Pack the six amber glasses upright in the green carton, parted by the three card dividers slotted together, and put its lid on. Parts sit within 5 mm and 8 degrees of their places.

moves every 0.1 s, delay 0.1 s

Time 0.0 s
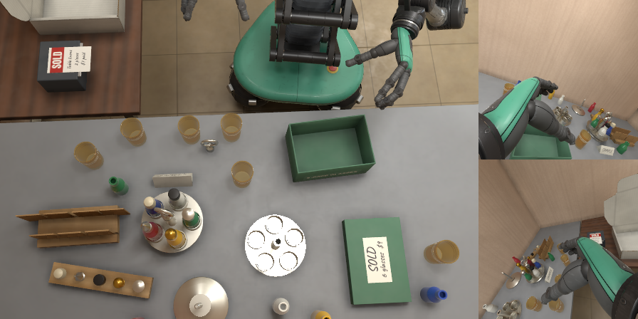C573 R491705387500553415400500500096t515488623i521606624m504606625r487607622l472604602e450677477 L571726363420536452460527587096t515512623i521394624m504394625r487393622l472396602e647778442

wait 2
Li501500500r500511501l500502501
Li502500500m501500500r500542494l502524507
Lm502500500r502564467l506554496
Lr503552448l507562468
Li501500500r502525456l504539454
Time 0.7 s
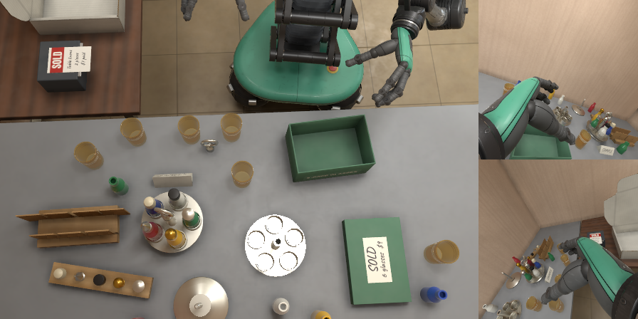C573 R491705387500553415400500500096t515488623i521606624m504606625r487607622l472604602e450677477 L571726363420536452460527587096t515512623i523395624m505394625r488449604l476436606e647778442

Ll502512462
Lr500500495
Lr500499495l501499494
hold
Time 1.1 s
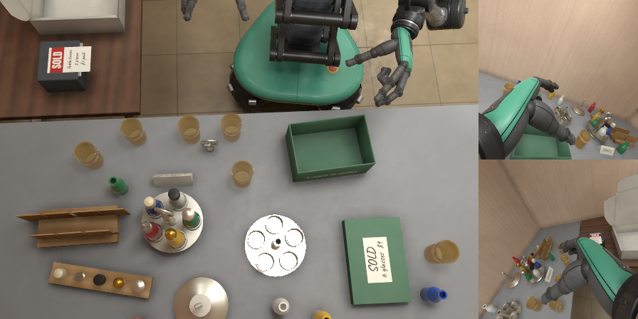C573 R491705387500553415400500500096t515488623i521606624m504606625r487607622l472604602e450677477 L571726363420536452460527587096t515512623i524395624m506394625r490461570l479461561e647778442

Ri501500500r500489501l500498501 Ll500500499
Ri502500500m501500500r500458494l502476507
Rm502500500r502436467l506446496
Rm502500500r503448447l507438468
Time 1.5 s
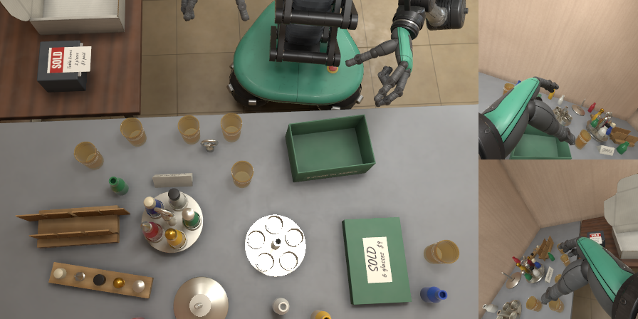C573 R491705387500553415400500500096t515488623i522605624m504606625r487578620l473590608e450677477 L571726363420536452460527587096t515512623i524395624m506394625r490460567l479461560e647778442

Ri501500500r502475456l504461454
Rl502488462
hold
Rr500501495l501501494
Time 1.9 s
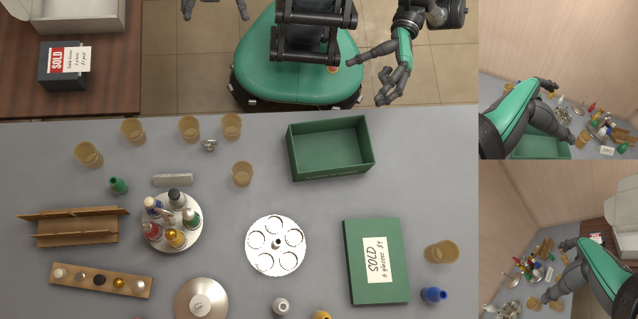C573 R491705387500553415400500500096t515488623i524605624m506606625r490539571l478539563e450677477 L571726363420536452460527587096t515512623i524395624m506394625r490460567l479461560e647778442

B502499501
Rl500500499 B506496502
B513492504
B520488506
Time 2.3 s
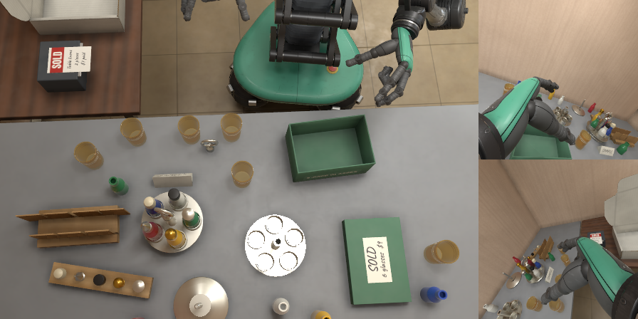C573 R491704386501553415400500500096t515488623i524605624m506606625r490540567l479539559e448677474 L571726362420535452459527587096t515512623i524395624m506394625r490460567l479461560e646778440

B526484509
B531480511
B535478512
B539476513
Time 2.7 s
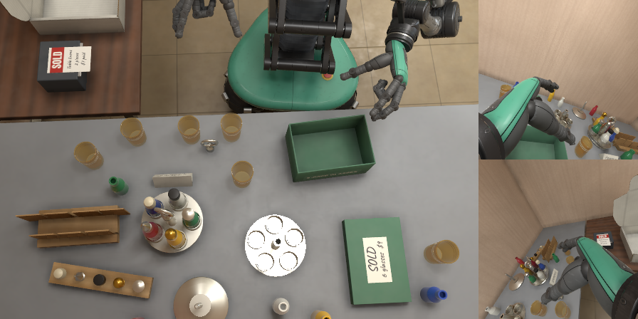C573 R486705373503553415400500497096t515488623i524605624m506606625r490540566l479539560e441677459 L566726351421536450457527586096t515512623i524395624m506394625r490460567l479461560e639778431

B542475514
R500500499 B543474515
B543474515
B542474515
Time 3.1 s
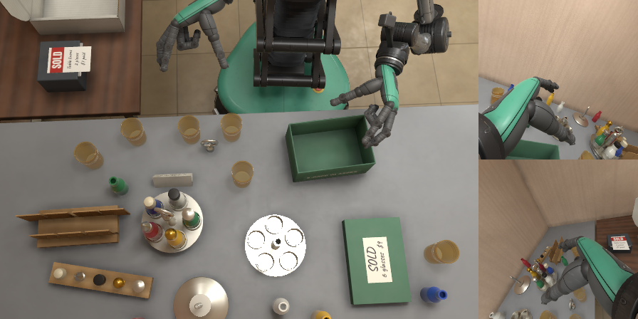C573 R480705353506553416400500493096t515488623i524605624m506606625r490540566l479539560e431677438 L560726335423536446454527584096t515512623i524395624m506394625r490460567l479461560e630778417

B541475514
B538477513
B534479511
L501499501 B528482510
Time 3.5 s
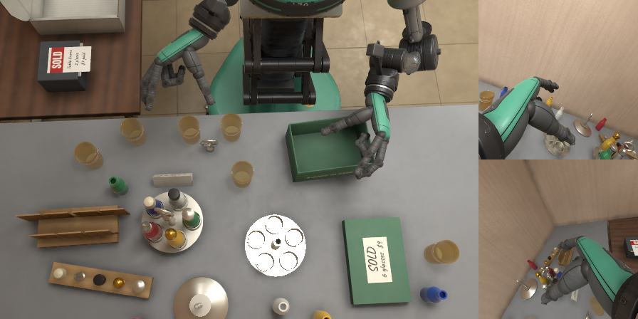C573 R474705334510553416401501489096t515488623i524605624m506606625r490540566l479539560e422677418 L556726319426536444450527583096t515512623i524395624m506394625r490460567l479461560e623778405

B523486508
B517490506
B510494503
hold
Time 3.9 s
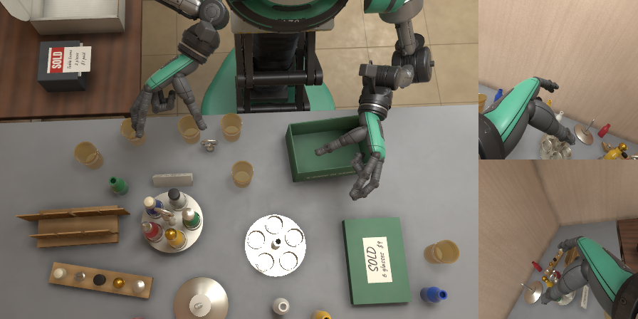C573 R471705324511554416401501487096t515488623i524605624m506606625r490540566l479539560e419677408 L553726311427536442449527581096t515512623i524395624m506394625r490460567l479461560e619778399

hold
R500499500501500497500t500501500i500497501m500499500 L499498497500503502500t500499500i500503501m500501500
R498502495502500492500t500506501i500490501m500493500 L498499488502507503500t500494501i500510501m500507500
R496505489503500487500t500512501i500485501m500488500 L496500477503511505500t500489501i500515501m500512500
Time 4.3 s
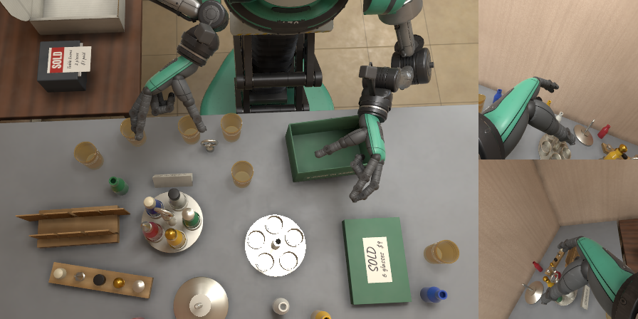C573 R472705324513554417401503487096t515488623i524604625m506606625r490540566l479539560e418678408 L553726310425535444450526583096t515512623i524396625m506394625r490460567l479461560e620778397

R495506487504500484500t500514501i500488500m500488500 L494498472504514507500t500486501i500512500m500512500
R495506487504499482500t500512500i500490500m500488500 L494497469504516509500t500487500i500510500m500512500
R495505487504499481500t500512500i500489500m500488500 L494496468504517510500t500488500i500511500m500512500
R495505486504499480500t500513500i500489500m500488500 L493497467504517510500t500487500i500511500m500512500
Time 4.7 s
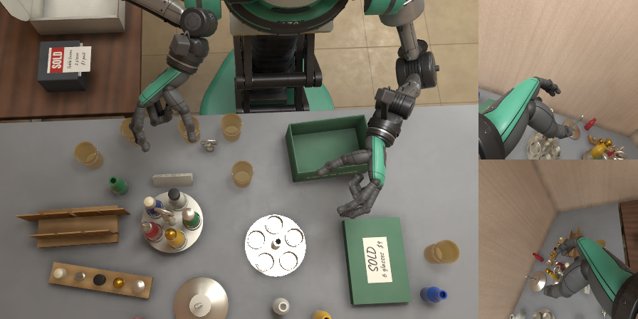C573 R470707319526554420404527487070t515504624i524587626m506591625r490540566l479539560e414685407 L550725299412529462466517593070t515496624i524413626m506410625r490460567l479461560e621772390

R495505486504500480500t500513500i500489500m500488500 L493497466504517510500t500487500i500511500m500512500
R495504487503500480500t500511500i500488500m500488500 L493497465504517509500t500489500i500512500m500512500
R496503488502499481500t500510500i500488500m500488500 L492498465504517509500t500490500i500512500m500512500
R496501488502499481500t500509500i500487500m500488500 L492498466504517509500t500491500i500513500m500512500
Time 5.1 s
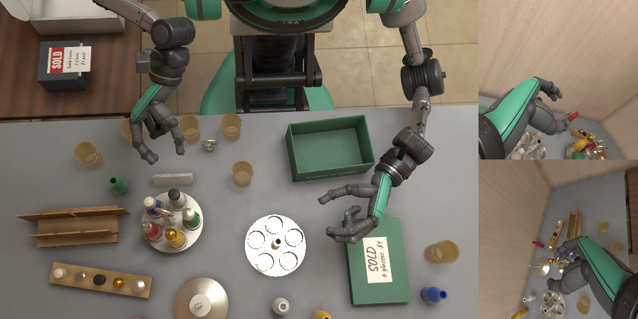C573 R469709313541549423416553489040t515518624i524573626m506575625r490540566l479539560e410693407 L547724286403519487488508599040t515481624i524427626m506425625r490460567l479461560e619764379

R496501488502499480500t500509500i500494500m500489500 L491499467505517509500t500491500i500506500m501511500
R496499488501500480500t500509500i500495500m500495500 L491498468504516509500t500491500i500505500m501505500
R495499488500500480500t500504500m500496500 L490499471504514508500t500496500m500504500
R495497488499500480500t500504500 L492499478503511506500t500496500
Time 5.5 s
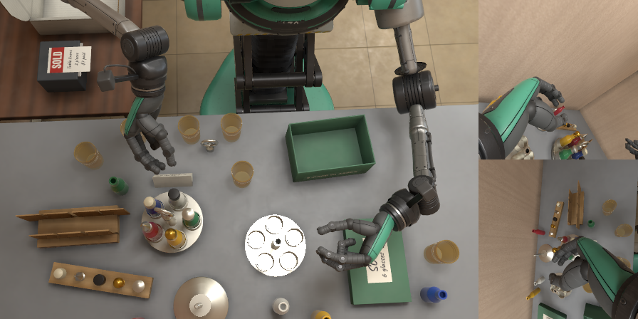C573 R468709308554537424434574490019t515529625i524563626m506564626r490540566l479539560e408700408 L544722273401506511511502599019t515471625i524437626m507436625r490460567l479461560e606755367

R494496489499500480500t500504499i500496499m500496499r500500499 L495500486502508504500t500496499i500503499m500504499r500500499
R494495489499500480500t500502500i500499500m500499500 L498500493t500498500i500501500m500501500
R493494489498500480500 L500500498501501501500
R492493489498501481500i500502500 Li500499500
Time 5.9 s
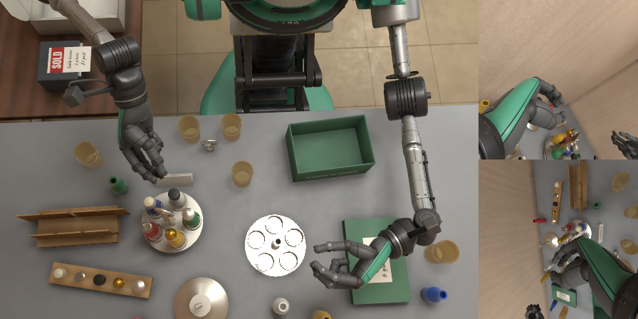C573 R466707303562520424457590489014t515532624i524560625m506561625r490540566l479539560e406706409 L543722268402500521521501598014t515468624i524439625m506439625r490460566l479461560e601749362

R491492490497501481500
R491492490497501481500
R489491489497502480500
R488490489496503480500
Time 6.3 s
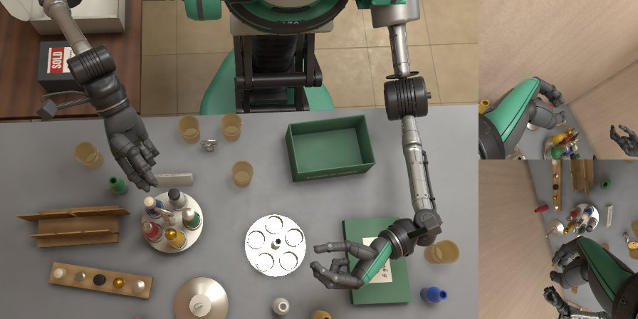C573 R462703298564500423483598486015t515532625i524562625m506562625r490540566l479539560e405712410 L543722268402500521521500598015t515468625i524438625m506438625r490460566l479461560e601749362

R487490490496503481500
R485489491496503481500
R484489491496503481500
R482489491495503481500
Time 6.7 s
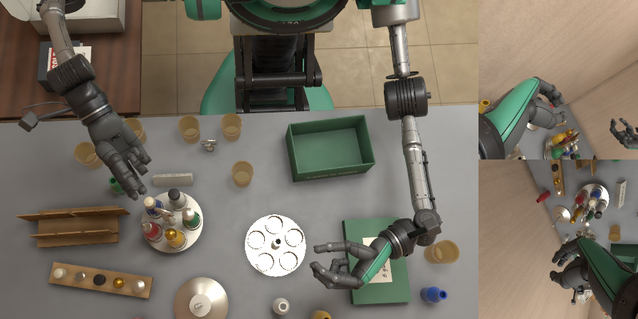C573 R456698294557479421510598482015t515532625i524562625m506562625r490540566l479539560e405717411 L543722268402500520520500598015t515468625i524438625m506438625r490460566l479461560e601749362

R481489491495504481500
R479489491495505481500
R478489492495505481500
R476490493495505481500
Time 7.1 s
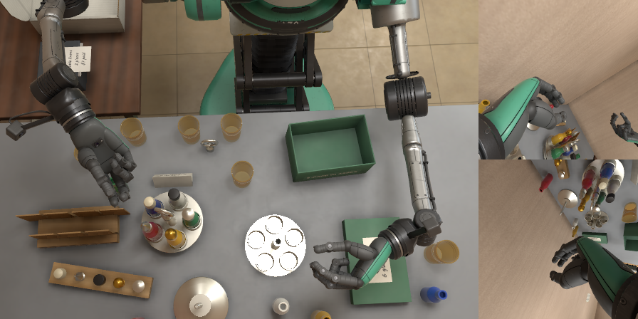C573 R448693290545460420534590474015t515532625i524562625m506562625r490540566l479539560e405722411 L543722268402500520520500598015t515468625i524438625m506438625r490460566l479461560e601749362

R475490493495506482500
R474492493495506482500e500507503
R473492493495506482500
R471494494496507482500
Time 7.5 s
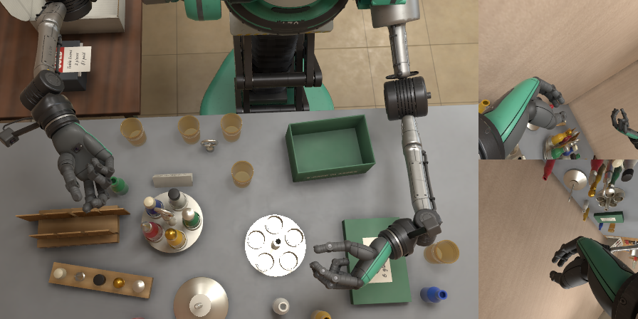C573 R437689287526446420554577465015t515532625i524562625m506562625r490540566l479539560e405725412 L543722268402500520520500598015t515468625i524438625m506438625r490460566l479461560e601749362

R470494495496507482500
R469496496496507482500
R468497496496508482500
R468498497496508482500
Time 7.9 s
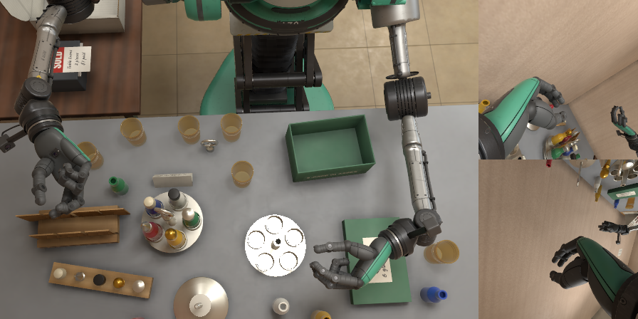C573 R423686285503438422567559456015t515532625i524562625m506562625r490540566l479539560e405729413 L543722268402500520520500598015t515468625i524438625m506438625r490460566l479461560e601749362

R468500498496508482500
R467502498496508482500
R467503498497509482500
R466505499497509482500
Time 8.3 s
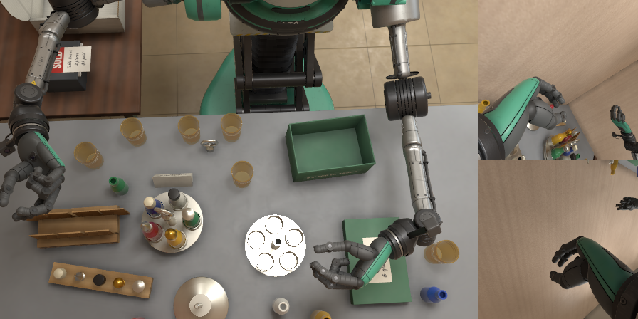C573 R409687283478437426575538445015t515532625i524562625m506562625r490540566l479539560e406734412 L543722268402500520520500598015t515468625i524438625m506438625r490460566l479461560e601749362

R467508500498509482500
R467509501498509482500
R467511501499509483500
R468513501499509483500
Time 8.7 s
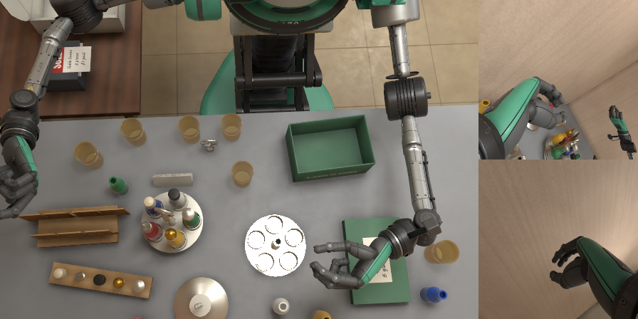C573 R394691283453444432574517435015t515532625i524562625m506562625r490540566l479539560e407738412 L543722268402500520520500598015t515468625i524438625m506438625r490460566l479461560e601749362

R469514502499509482500
R470517502499510482500
R471519502500509482500
R472521503501509482500
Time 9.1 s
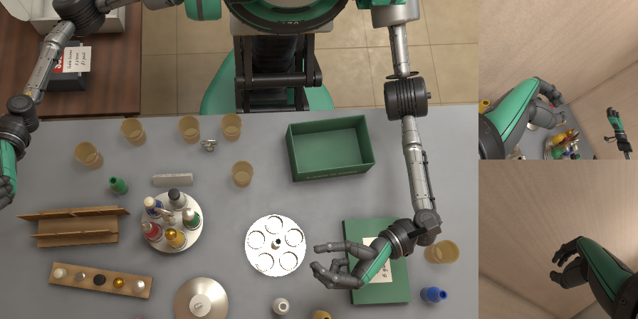C573 R380698284433457440567499426015t515532625i524562625m506562625r490540566l479539560e408740412 L543722268402500520520500598015t515468625i524438625m506438625r490460566l479461560e601749362

R474522504502509482500
R476524504502509482500
R478525504502509482500
R480527504502508482500
